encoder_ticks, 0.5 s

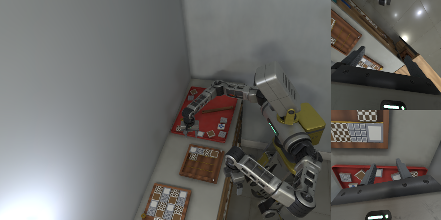R joints 76 49 -76 88 -99 92 -36, 496 -278 78, 1 0 -100, 96 -30 1, 55. L joints 120 50 -92 103 -66 105 -125, 401 221 298, 0 0 -100, 0 100 0, 110. Torso joints 407. Base. Camera 649 830 1466, -2 -71 -71, -97 19 -16
2915,2611,1180,3048,919,3100,1643,55,3408,2618,999,3215,1292,3248,630,110,407,0,0,2048

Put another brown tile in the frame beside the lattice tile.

2886,2762,1192,3003,942,3066,1306,58,3408,2618,998,3215,1291,3248,630,110,407,0,0,2048
